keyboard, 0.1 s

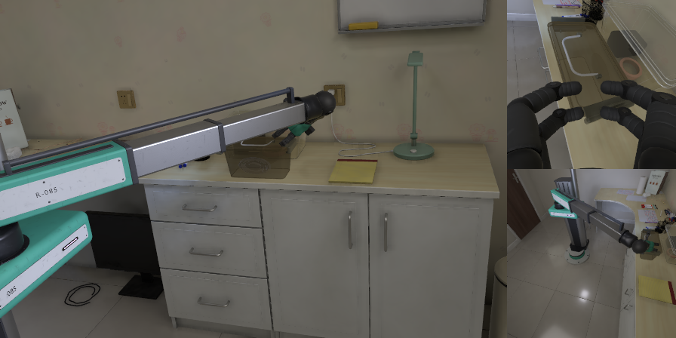R 49 530 1649, -54 57 62, 60 -25 76, 20, tips 18 -18 131, 18 18 130, -18 18 130, -18 -18 130. Camera 695, -3 36 93, 100 10 0

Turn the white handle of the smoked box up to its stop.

> a16 f3 w5 k2 q3 j1
